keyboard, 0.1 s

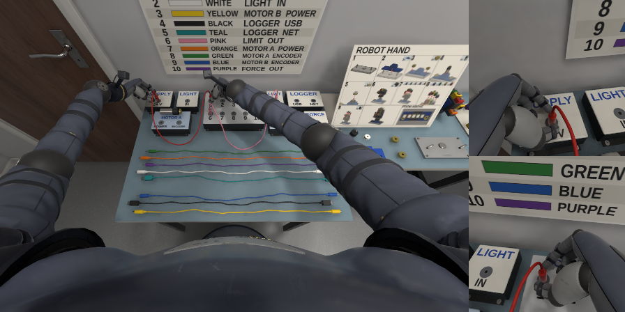R -95 600 583, -57 82 10, 17 0 99, 10, tips 15 29 124, 16 64 126, 7 44 70, -10 40 61, -21 40 57. L -333 603 583, 56 82 10, 17 0 -98, 8, tips 15 -30 124, 17 -64 126, 6 -43 69, -10 -40 60, -21 -40 54. Base. Head 0 63. Camera 667, 0 89 45, 100 0 0

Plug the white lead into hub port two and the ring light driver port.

R> d4 r10 middle 0 -1 0 ring 0 0 1 little 0 0 1 L> a3 r6 ring 0 0 1 little 0 0 1
